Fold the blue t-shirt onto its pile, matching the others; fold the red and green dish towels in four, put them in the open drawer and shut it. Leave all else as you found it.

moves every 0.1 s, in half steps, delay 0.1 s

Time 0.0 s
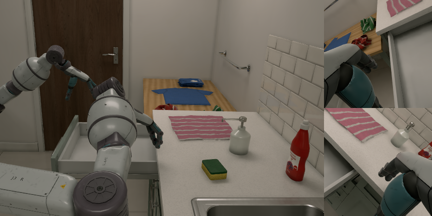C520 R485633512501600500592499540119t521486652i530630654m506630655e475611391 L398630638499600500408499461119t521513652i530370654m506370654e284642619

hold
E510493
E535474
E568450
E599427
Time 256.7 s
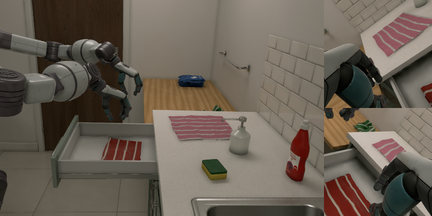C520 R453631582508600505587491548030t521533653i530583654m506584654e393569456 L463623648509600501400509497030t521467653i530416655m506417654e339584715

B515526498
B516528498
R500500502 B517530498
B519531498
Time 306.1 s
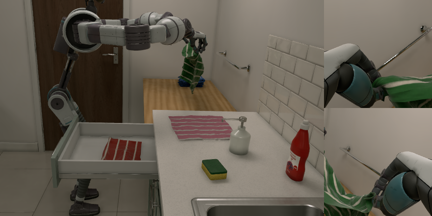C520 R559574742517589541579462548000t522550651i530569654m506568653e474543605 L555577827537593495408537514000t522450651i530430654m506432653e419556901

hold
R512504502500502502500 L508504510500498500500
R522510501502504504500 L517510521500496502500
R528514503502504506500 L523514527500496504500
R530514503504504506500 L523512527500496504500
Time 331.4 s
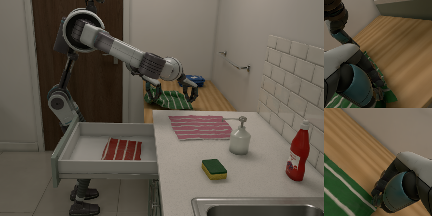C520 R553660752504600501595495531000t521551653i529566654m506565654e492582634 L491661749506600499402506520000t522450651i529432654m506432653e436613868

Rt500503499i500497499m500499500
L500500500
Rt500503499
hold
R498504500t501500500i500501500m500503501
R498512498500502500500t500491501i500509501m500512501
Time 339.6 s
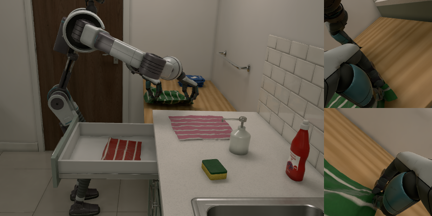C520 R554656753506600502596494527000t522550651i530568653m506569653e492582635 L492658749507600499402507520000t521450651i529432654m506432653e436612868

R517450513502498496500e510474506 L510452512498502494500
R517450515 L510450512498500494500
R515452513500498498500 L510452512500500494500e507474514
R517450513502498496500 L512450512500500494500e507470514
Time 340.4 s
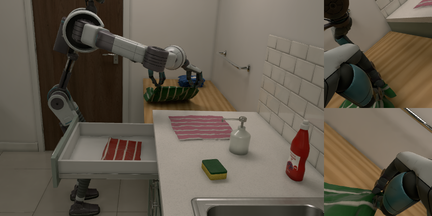C520 R561635759511599504595488530000t522550651i530568653m506569653e496573637 L498637754517598496404517521000t521450651i529431654m506432653e437602874

R516450511500498496500 L510452510500502494500
R516446507502500494500 L510448506498502494500e506474510
R516444503502500494500 L510446504498500492500e510472508
R514444501502498494500t500504499i500497499 L512442502498500492500e512474504
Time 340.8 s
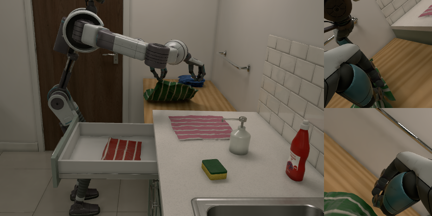C520 R564624761514599505594485531000t522552650i530567653m506569653e497570638 L501626756522598495405522521000t521450651i529432654m506432653e438597876

R514444499502498494500e502472496 L512444500498500492500e510476502
R514444499502500494500t499495503i500502502m500499501e502472496 L512444500500500492500e512474502
R514442499504500494500t499497503i500500502m500497501e502476496 L512444500500500492500m500501500e512474502
R514446499502500496500t500499502e502480496 L512444502498502492500e510476502
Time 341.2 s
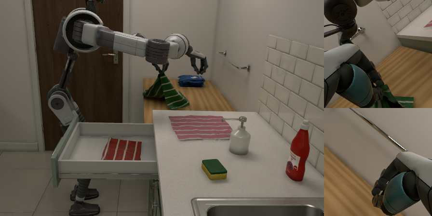C520 R567611761519598506593480532000t521550652i530568654m506568654e498564638 L503613756528596494406528521000t521450651i529432654m506432653e441591877

R514444499502500494500t500503500i500496500m500497500e502480498 L512444500498502492500t501494499e510476504
R514444501502500494500t501505499i500497499e502480498 L512446502498500492500e510474502
R508466500t501508497i500494498m500498499 L506466500
Rt501511496i499492497m500497498 L502488500500500498500t501494498i500508498m500501500
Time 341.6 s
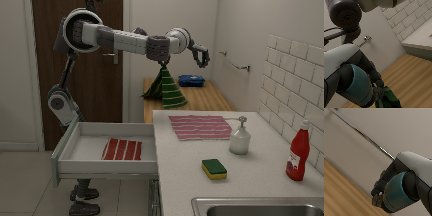C520 R570600761522597508592476532000t521551653i530566655m506565654e498560637 L506602756533594492408534521000t521449651i529431654m506433653e443586877

R500502500t500503499i500497499m500499500
Rt500501500
R500500500i500498499 Lt501493498i500508497m500501500
hold
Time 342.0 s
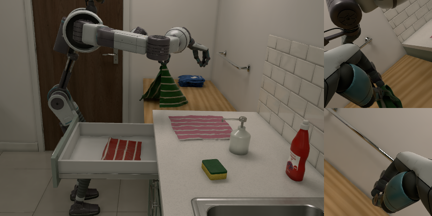C520 R570600761522597508592476532000t521551653i530566654m506564654e498559637 L506602756533594492408534521000t521450652i530432655m506434653e444585877

hold
hold
Lt501492498
hold
hold
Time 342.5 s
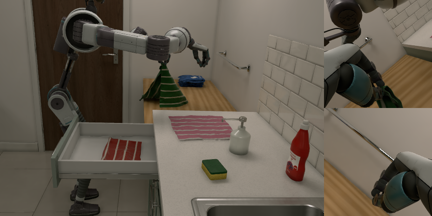C520 R570600761522597508592476532000t521551653i530566654m506564654e498559637 L506602756533594492408534521000t521449652i530432655m506434653e443585877

Li499509497m500501500
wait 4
Li500510497
hold
Lt502491498m500501500
Lt502491497
L502508494500500502500
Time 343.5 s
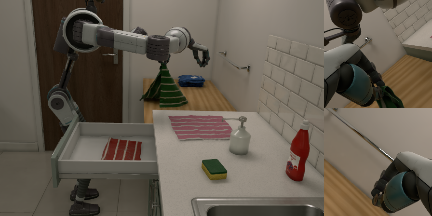C520 R570600761522597508592476532000t521551653i530566654m506564654e498559637 L506602756533594492408534521000t521449652i530433655m506435653e443585877

L505524482500502504500t502491497i499510497m500501500
L509538474502504504500
L511542474502504504500i499510496
L509540472502502506500t502490497m500501499
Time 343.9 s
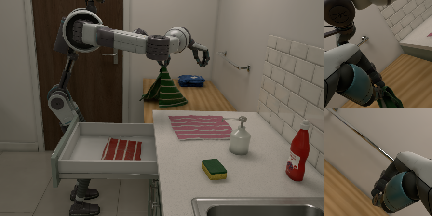C520 R570600761522597508592476532000t521551653i530566654m506564654e498559637 L507606753531595493408532523000t521450653i530433655m506436653e445588875

L509540472500502506500e515514477
L509538472500504504500t502490497
L509540474502504504500
L509540474502504506500
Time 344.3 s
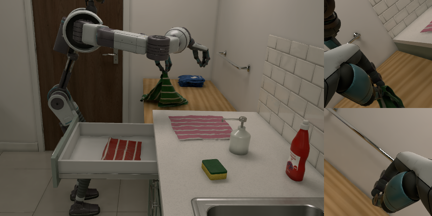C520 R570600761522597508592476532000t521551653i530566654m506564654e498559637 L509615747527596493407528525000t521449652i530432655m506436653e448591870

L511540472
L507542474500502504500
L503544476500502504500e507518480
L501544476500502504500
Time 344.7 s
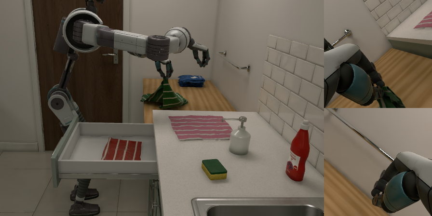C520 R570600761522597508592476532000t521551653i530566654m506564654e498559637 L511624741523597494407524527000t521448652i530432655m506436653e450596864

L501546476500502504500
L499546476500502504500
L499546476502502502500
L501546478502502502500e503518480
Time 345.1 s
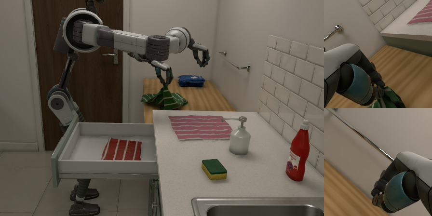C520 R570600761522597508592476532000t521551653i530566654m506564654e498559637 L511633736520598494407521529000t521448652i530432655m506436653e451601860

L499546476500502504500e503516482
L501544476500502504500
L499548476
L499546480500502502500
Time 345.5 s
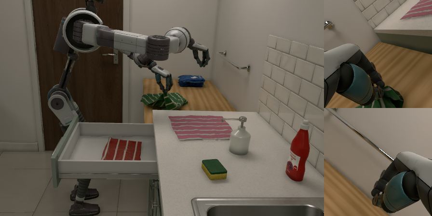C520 R570600761522597508592476532000t521551653i530566654m506564654e498559637 L510643731517598494407518531000t521448652i530432655m506436653e452605855

L497542482500502502500
L499538486500502502500e500512488
L495540486500504502500
L497540486502502502500
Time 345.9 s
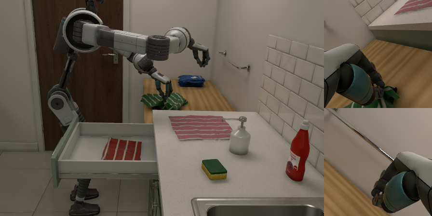C520 R570600761522597508592476532000t521551653i530566654m506564654e498559637 L510653727516599495407517532000t521448652i530432655m506436653e451610852

L495540484502502502500
L497538484500502502500
L497540486500502502500e498512488
L498530490500502502500e500508492
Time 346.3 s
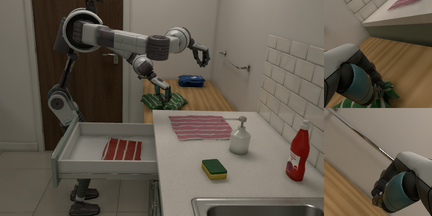C520 R570600761522597508592476532000t521551653i530566654m506564654e498559637 L509661724514599495407515534000t521448652i530432655m506436653e451614849

L500512496
hold
L500500500
hold
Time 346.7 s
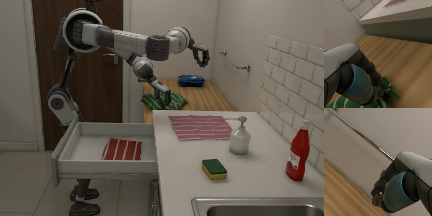C520 R570600761522597508592476532000t521551653i530566654m506564654e498559637 L509665722513599495407514535000t521448652i530432655m506436653e450615847

hold
hold
Lt502494498i500508497m500498500
Lt501507500i500496499m500488502
Lt501522501i500482500m500482502
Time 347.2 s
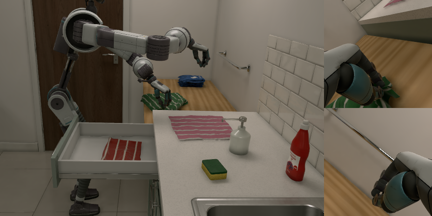C520 R570600761522597508592476532000t521551653i530566654m506564654e498559637 L509665722513599495407514535000t521448652i530432655m506435653e450615847

Lt501526501i499482499m500478501
Li500481500m500483500
Li500491500
Lm500496500
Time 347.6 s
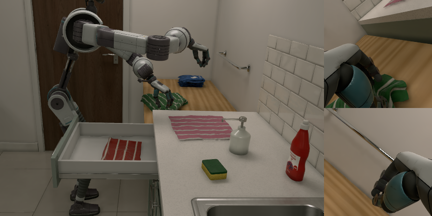C520 R570600761522597508592476532000t521551653i530566654m506564654e498559637 L509665722513599495407514535041t521473653i530412654m506411654e450615847

hold
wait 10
L500494500
L500484500
L500478500
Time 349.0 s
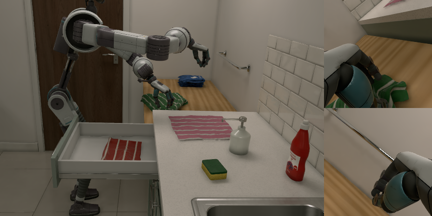C520 R570600761522597508592476532000t521551653i530566654m506564654e498559637 L509665722513599495407514535045t521475653i530410655m506409654e450615847

L500478500
L500478500
L500476500
L496468508e508480508
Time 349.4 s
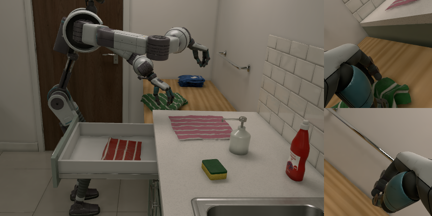C520 R570600761522597508592476532000t521551653i530566654m506564654e498559637 L509660722513599495407514535045t521475653i530410655m506409654e451613848

L489458522500496502500e505474520
L485448535500494504500
L482446539502494504500
L484444539502494504500
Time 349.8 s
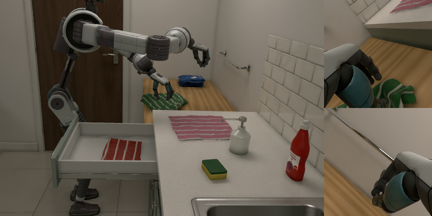C520 R570600761522597508592476532000t521551653i530566654m506564654e498559637 L507652727512599495406513532045t521475653i530410655m506409654e452609851

L484446539502494504500e499470528
L489458528e501474522
L495480514502498502500e502486510
Le502496500
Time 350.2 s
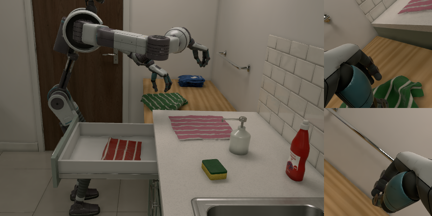C520 R570600761522597508592476532000t521551653i530566654m506564654e498559637 L504641734511599497405511529045t521475653i530410655m506409654e452603857

hold
hold
hold
R495510516500500502500m500501500 L489498534500498500500
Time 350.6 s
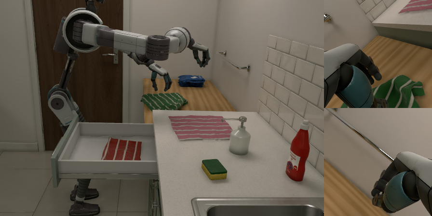C520 R570600761522597508592476532000t521551653i530566654m506564654e498559637 L504640735510599497405510529045t521475653i530410655m506409654e452603857

R489520532498500504500t501496500i500504500m500507500 L481498569500496500500e458490562
R484526543498502504500t501484501i500515501m500517501 L476498587498494500500e445486576
R484522545498502504500t501477501i500517501m500517500 L475496587498494500500e443484574
R486524539498502504500t500480500i500518500m500517500 L477496585500496500500e439482571
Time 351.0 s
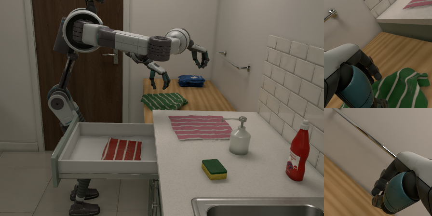C520 R568603766520598507593479531004t521547653i530571654m506571654e500561642 L500640746510599497404511526045t521475653i530410655m506409654e444601867

R487524535498500504500m500511500 L477498581502496500500e437480569
R487524535498500504500 L477498581500496500500e433478567
R486526539498502504500t500498500 L475498581500494502500e431476565
R486526541498502504500 L475498585e426474561
